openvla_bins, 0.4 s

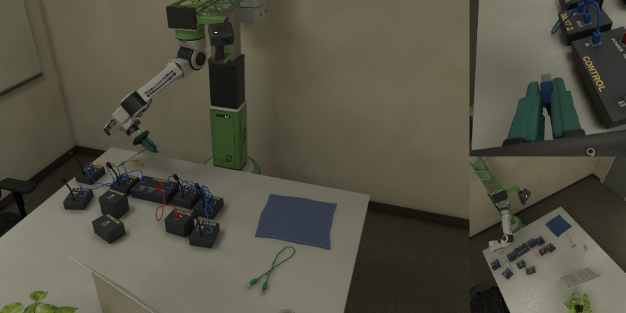R -418 -41 2321, 75 65 -9, -49 46 -74, 14. Base. Camera 1314, -3 -86 -51

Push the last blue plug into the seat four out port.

128 128 128 128 128 128 0 150 56 127
